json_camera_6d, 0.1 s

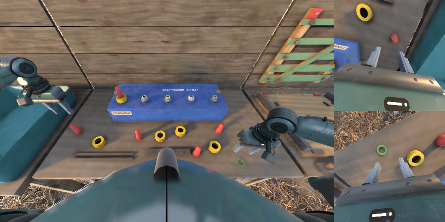R 330 168 478, -1 67 74, -99 -11 9, 51. L -476 -1 511, 0 67 74, -100 0 -1, 49. Base. Head 0 48. Camera 556, 0 -67 -74
{"right": {"position": [0.330, 0.168, 0.478], "rotation": [-0.143, 0.732, -0.667, -0.990, -0.113, 0.089], "gripper": 0.051}, "left": {"position": [-0.476, -0.001, 0.511], "rotation": [0.005, 0.741, -0.671, -1.000, 0.000, -0.007], "gripper": 0.049}, "base": [0.000, 0.000, 0.000], "head": [-0.001, 0.835]}

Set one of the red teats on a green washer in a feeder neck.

{"right": {"position": [0.344, 0.200, 0.483], "rotation": [-0.138, 0.732, -0.667, -0.990, -0.108, 0.086], "gripper": 0.051}, "left": {"position": [-0.495, 0.034, 0.540], "rotation": [0.005, 0.741, -0.671, -1.000, -0.002, -0.009], "gripper": 0.049}, "base": [0.000, 0.000, 0.000], "head": [0.000, 0.833]}
